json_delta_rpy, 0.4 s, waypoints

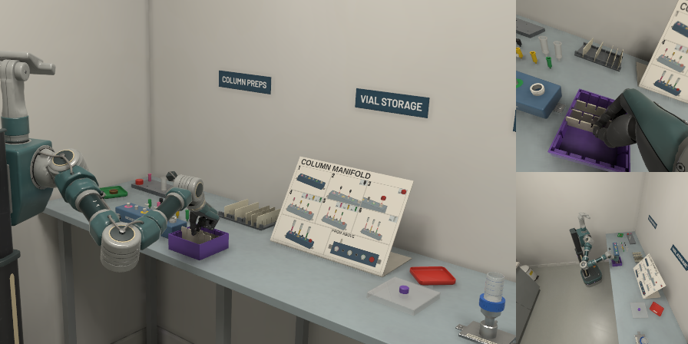R 313 -452 905, 14 32 -94, 89 -46 -2, 0, tips 15 38 125, 17 51 125, 7 44 66, -10 42 59, -21 41 54. Base. Camera -1467 -1203 1633, 92 29 -27, 30 -95 3

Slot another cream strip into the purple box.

{"arm": {"position": {"x": -0.5, "y": 0.3, "z": -19.3}, "rotation": {"roll": -0.1, "pitch": 0.0, "yaw": 0.0}, "thumb": {"thumb_x": 0.8, "thumb_y": 7.2, "thumb_z": -2.6}, "index": {"index_x": 0.6, "index_y": -2.3, "index_z": -1.5}, "middle": {"middle_x": 0.0, "middle_y": 0.0, "middle_z": -0.1}, "ring": {"ring_x": -0.2, "ring_y": -0.6, "ring_z": 0.6}, "little": {"little_x": 0.3, "little_y": 0.0, "little_z": 0.0}}}
